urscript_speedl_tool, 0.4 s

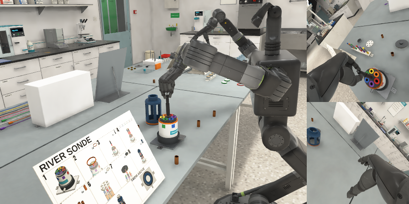R 299 240 1658, 0 100 0, -96 0 28, 96, tips 15 -12 123, 21 106 124, 4 106 125, -13 107 122, -28 104 102. L 52 385 1130, 0 100 0, 88 0 48, 3, tips 15 -33 124, 16 -57 126, 7 -45 64, -10 -42 57, -22 -41 52. Base. Camera 626, -1 34 94, 100 3 0

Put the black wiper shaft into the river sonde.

speedl(in_tool([0.000, -0.001, 0.000, 0.00, 0.00, 0.00]), a=5) # right
rq_move(0) # right
set_thumb([0.000, 0.000, 0.000]) # right
set_index([0.000, 0.000, 0.000]) # right
set_middle([0.000, 0.000, 0.000]) # right
set_ring([0.000, 0.000, 0.000]) # right
set_little([0.000, 0.000, 0.000]) # right
speedl(in_tool([0.001, 0.001, 0.011, 0.00, 0.00, 0.00]), a=5) # left
rq_move(255) # left
set_thumb([0.003, -0.001, -0.001]) # left
set_index([0.000, 0.000, 0.000]) # left
set_middle([0.000, 0.000, 0.000]) # left
set_ring([0.000, 0.000, 0.000]) # left
set_little([0.000, 0.000, 0.000]) # left
set_base([0.000, 0.000, 0.000])
